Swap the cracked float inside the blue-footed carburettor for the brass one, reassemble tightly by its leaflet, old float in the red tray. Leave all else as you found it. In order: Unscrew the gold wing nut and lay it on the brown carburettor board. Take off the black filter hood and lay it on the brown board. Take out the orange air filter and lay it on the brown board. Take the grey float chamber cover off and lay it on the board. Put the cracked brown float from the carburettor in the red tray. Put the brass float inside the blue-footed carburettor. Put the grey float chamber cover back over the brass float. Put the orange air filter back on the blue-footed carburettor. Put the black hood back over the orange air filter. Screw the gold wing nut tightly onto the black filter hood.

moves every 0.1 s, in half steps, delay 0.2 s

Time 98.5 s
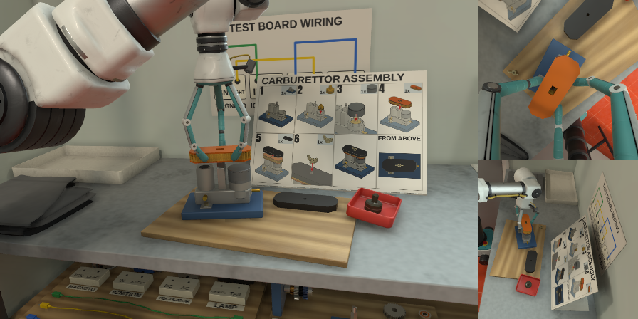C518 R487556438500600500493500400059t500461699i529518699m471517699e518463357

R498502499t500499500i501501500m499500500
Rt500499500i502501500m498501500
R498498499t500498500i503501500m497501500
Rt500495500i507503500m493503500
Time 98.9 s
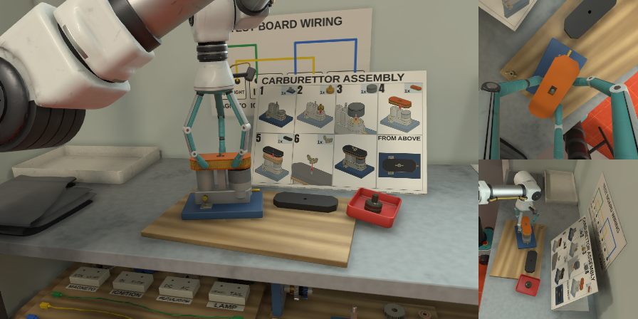C518 R487559438500600500493500400061t500459699i530518699m470518699e518463358

Rt500495500i508504500m492504500
Rt500498500
hold
hold
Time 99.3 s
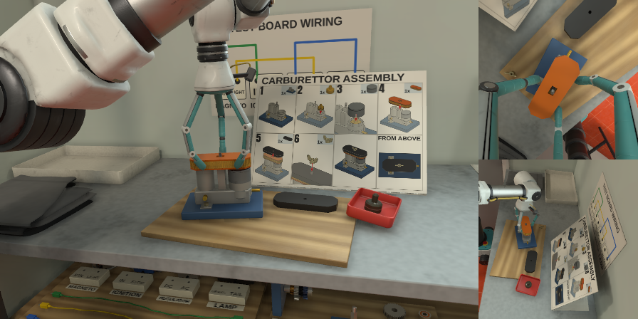C518 R487559438500600500493500400074t500454699i536522699m463521699e518463358

hold
R496478498
R499458497
R507440499
R519438497500504500500t500497500i503501500m497501500
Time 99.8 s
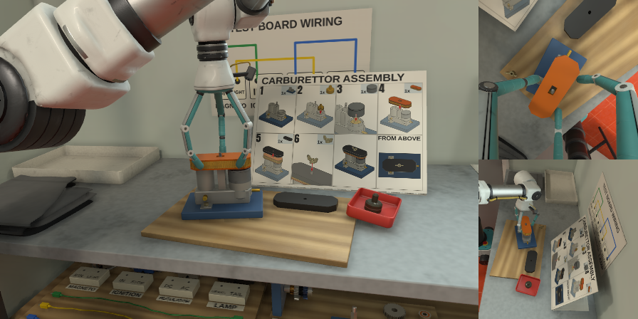C518 R487558438500600500493500400078t500454699i539523699m461523699e518463358

R547456496500510500500t500493500i507503500m494503500
R578480494500518500500t500494500
R612500493500524500500
R636514492500530500500
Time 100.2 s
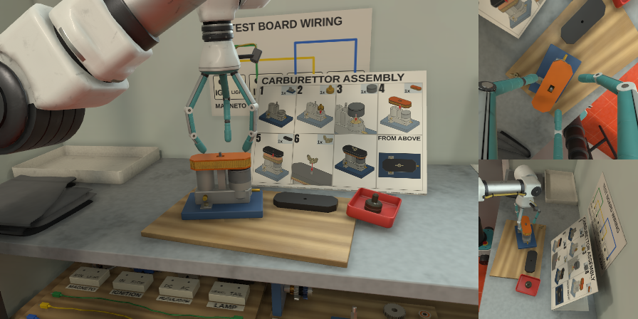C518 R490550438500600500492500400085t500451699i542524699m458524699e517462354

R647524490500532500500
R645536489498534499500
R628558491499528497500
R601582492499522497500
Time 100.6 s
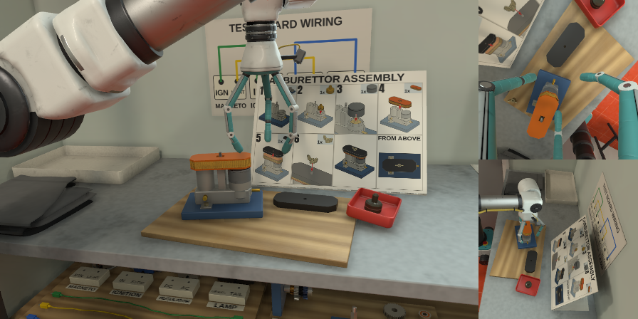C518 R513552437499600501475500403091t500448699i545526699m455526699e521470348

R565606495
R535616495
R514600497
R503574497
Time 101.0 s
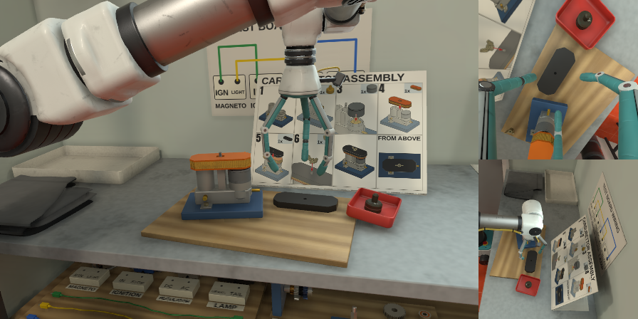C518 R529566436499600500464500407091t500448699i545526699m455526699e524477348

R499542497
R496520498
R496506498
hold
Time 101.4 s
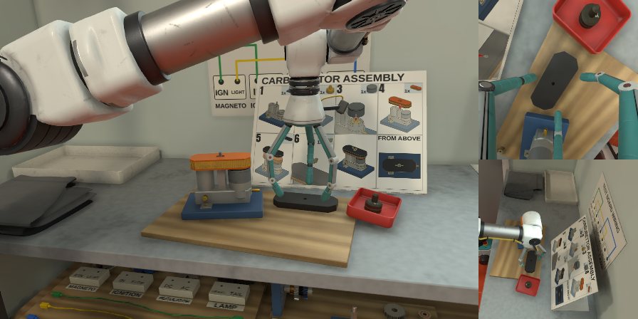C518 R530578436499600500463500407091t500448699i545526699m455526699e526483349

hold
hold
R496512498
R496526498
R496534498
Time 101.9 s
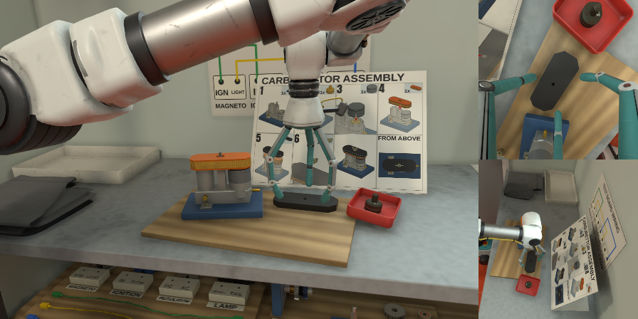C518 R530579436500600500463500407091t500448699i545526699m455526699e527483349

R498532499t500503500i497499500m503499500
R498522499t500509500i492496500m508496500
Rt500512500i489494500m510494500
Rt500504500i494496500m506496500
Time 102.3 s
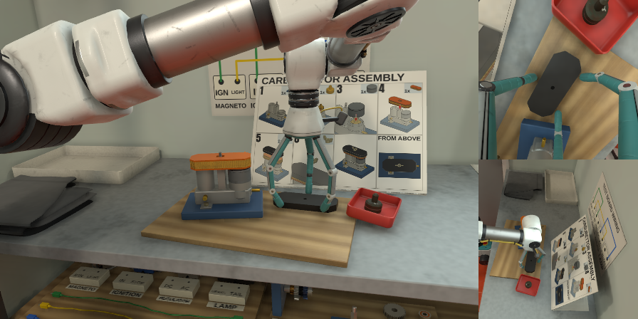C518 R530584436500600500463500407087t500450699i544525699m457525699e527485350

Rt500506499i493495499m508495499
R497498497m506495499
R497494497t500509499i493494499m507494499
R497476497t500510499
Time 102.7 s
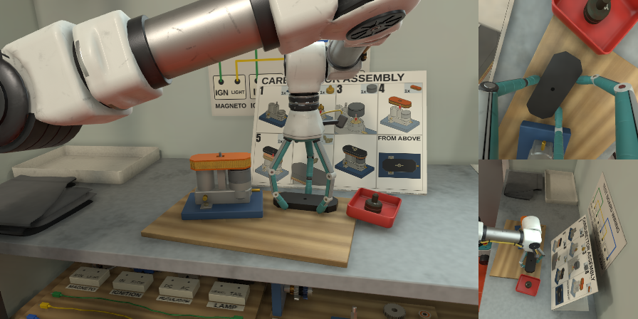C518 R530585436500600500463500407072t500456699i536522699m465522699e527486350

R496450498t500509499m505494499
R496410498i496493499m504493499
R494378500
R481356499
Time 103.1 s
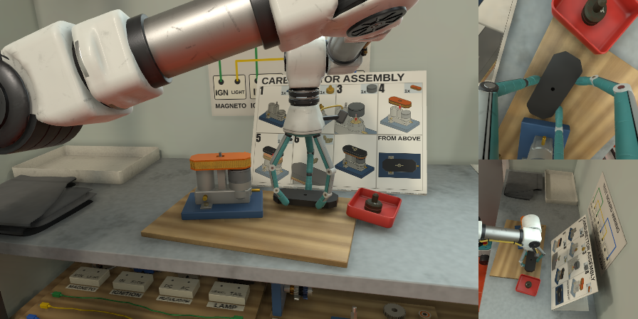C518 R530581436500600500463500407070t500456699i534522699m466521699e527485350

R461352499i497493500m503493500
R426370501498488499500
R391396502498476499500
R362430503498468499500
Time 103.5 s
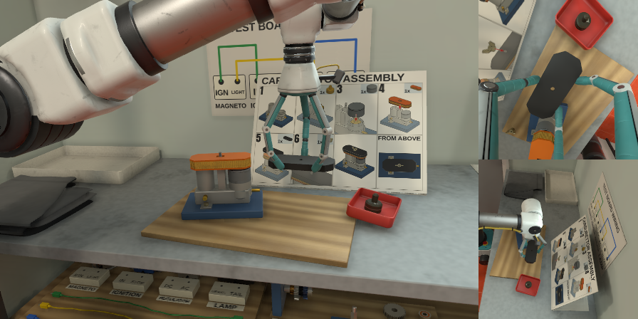C518 R527560436500600501463501407070t500456699i534521699m466521699e524476347

R346456505500468500500
R342476503500468500500i498493499m502492499
R351492505499470502500
R382508503499476502500
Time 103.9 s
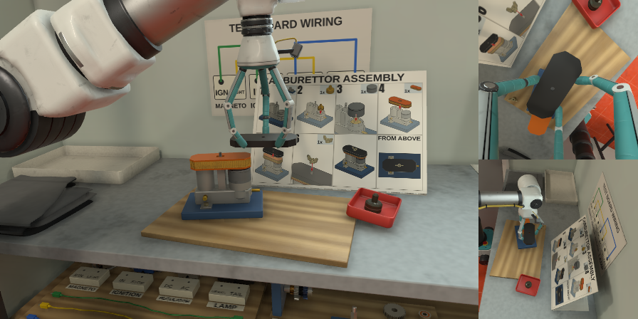C518 R506549437501600500479500402070t500456699i534521699m466521700e520467349

R419520501501482503500
R455518499
hold
hold
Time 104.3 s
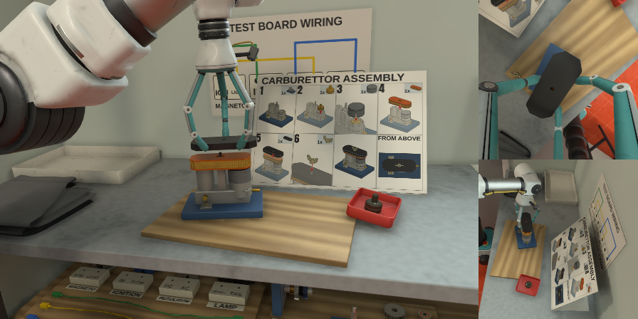C518 R488550438501600500492500400070t500455699i534521699m466520699e516460355

hold
hold
R496506498
R496514498500498500500
R496522498
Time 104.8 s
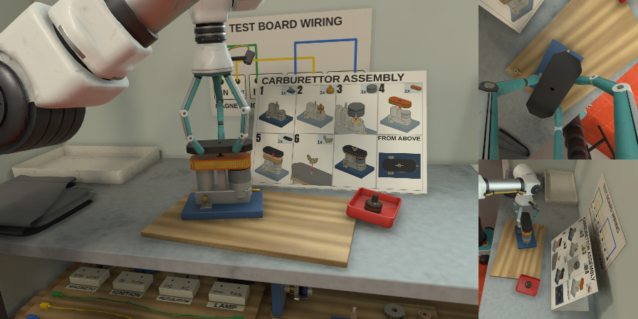C518 R487551438500600500493500400070t500455699i534521699m466520699e516461355

R496526498e513520505
R496526498
R496522498t500507499i499495499m502495499
R498514499t500502500i500498500m501498500
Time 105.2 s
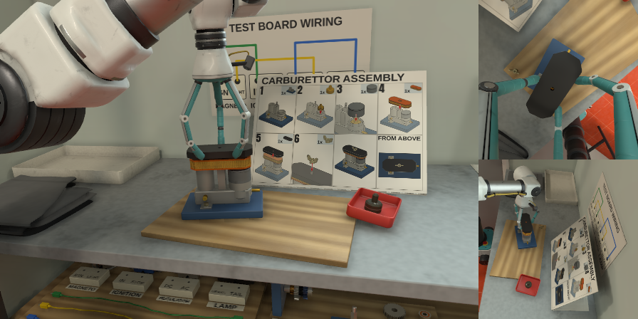C518 R487554438500600500494500400070t500455699i534521699m466520699e517462356

Rt500499500i501500500m499500500
Rt500499500i501501500m499501500
Rt500499500i502501500m498501500
R496498498t500498500i503501500m497501500
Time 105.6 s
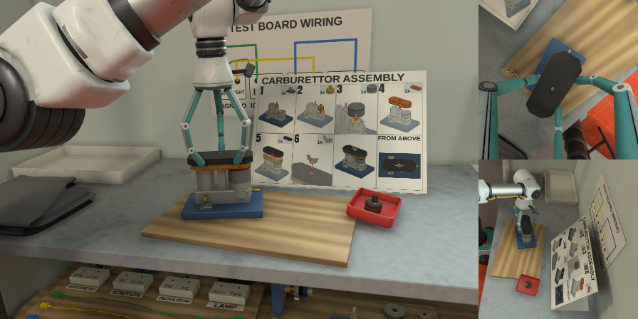C518 R487557438500600500494500400072t500453699i535521699m465521699e518463357

Rt500495500i507503500m493503500
Rt500494500i508504500m492504500
Rt500498500
hold
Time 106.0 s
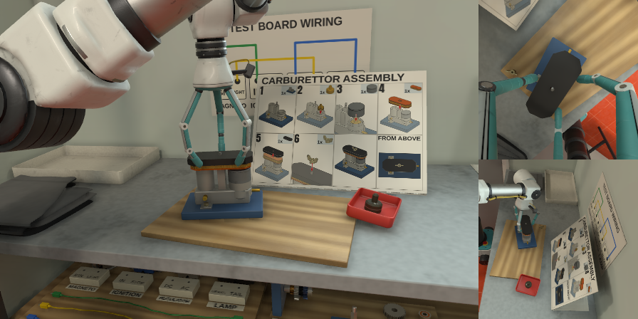C518 R486558438500600500494500400083t500449699i540524699m460523699e518463357

hold
hold
R499478497
R497458501
R492444510500494500500
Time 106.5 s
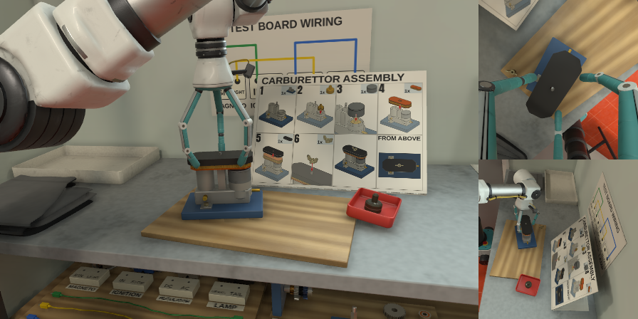C518 R486558438500600500494500400090t500448699i544526699m456525699e518463357

R485446526500484500500t500503500i498498500m502499500
R474466556500464500500t500509500i493495500m507496500
R464486587500446500500t500512500i489494500m510494500
R453504613500430500500t500512500i490494500m510494500
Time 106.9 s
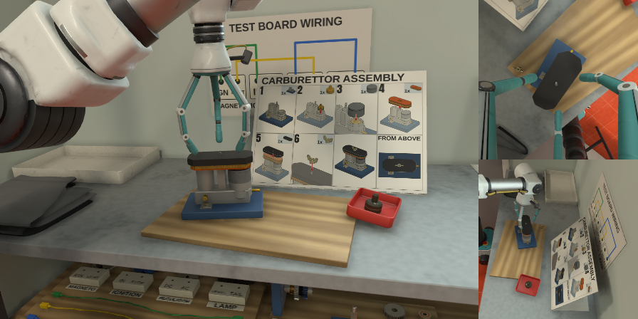C518 R485550440500600500499500400087t500450699i543525699m457525699e516460357

R445516627500422500500t500512500i490494500m510494500
R445522622502422501500t500512500i490494500m510494500
R451532605502432501500t500512500i490494500m510494500
R465552572502452501500t500511500i490495500m510494500
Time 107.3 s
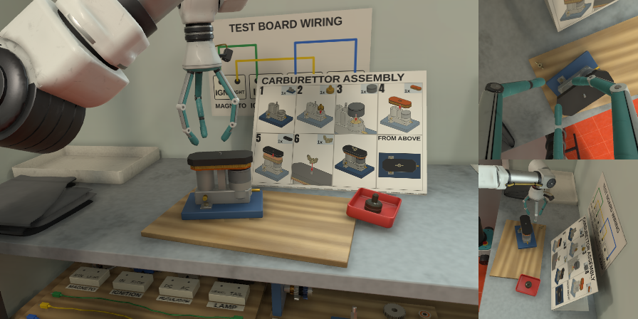C518 R479551458500600499535499407054t500467699i530517699m470517700e511456375

R480578542t500502499i497499499m503498499
R490602518t500506499i492495498m509495498
R496614505t500502500i497498500m503498500
R498600499i498499500m503499500
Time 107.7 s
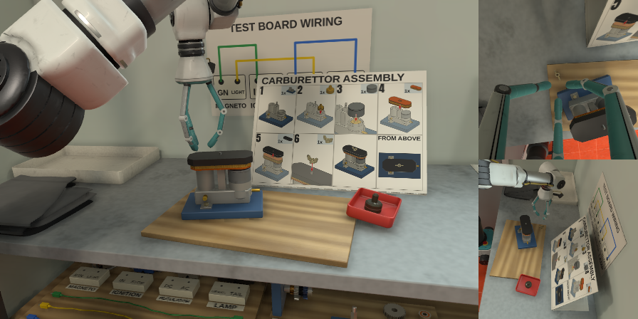C518 R474560469500600499558499419032t500478699i520512699m480511699e507457391

R498576499t500499501i501501501m499501501
R496544498t500501500i498499500m502499500
Rt500506498i493496498m507495498
Rt500500501i500500501m499500501
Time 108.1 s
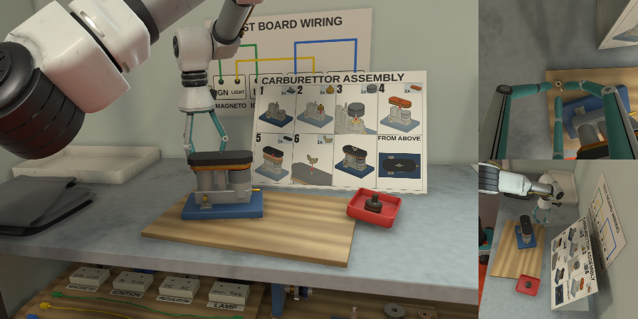C518 R474574470500600499559499419025t500480699i517510698m484509699e507463397

Rt500498501m496502501
hold
hold
R497514497e507516505
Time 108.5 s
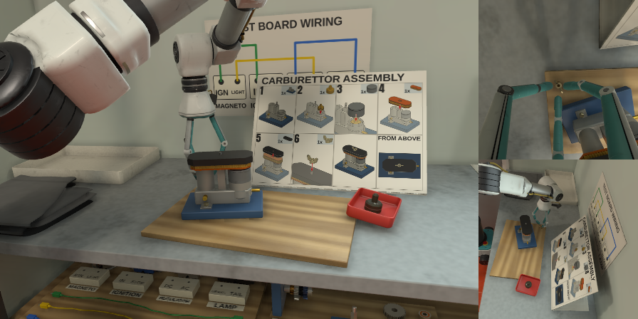C518 R473577470500600500559500419023t500481700i515509699m485508699e507464398

R497530497501502498500e510522508
R499540497e508524512
R498538499t500503500i497498500m502499500
R498526499t500505500i496497500m507496500
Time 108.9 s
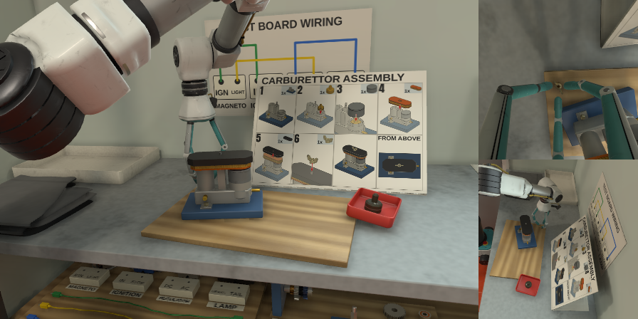C518 R473580470500600500558500419025t500481699i516509700m483509699e508465399

Rt500505500i495497500m504498500
R498504499t500505500i495498500m504498500
Rt500505500i496498500m504498500
Rt500503499i495497498m505497498
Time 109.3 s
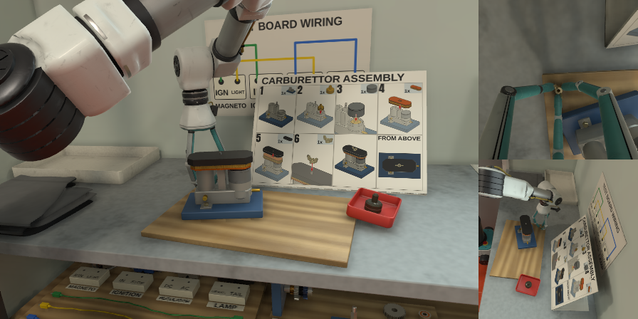C518 R473584470501600500558499418015t500486699i512507700m488507699e508467400

R497496497500498500500t500503498i493495496m507497497
R497478497500478500500
R496454498500452500500i493497497m506499498
R499422497500418500500
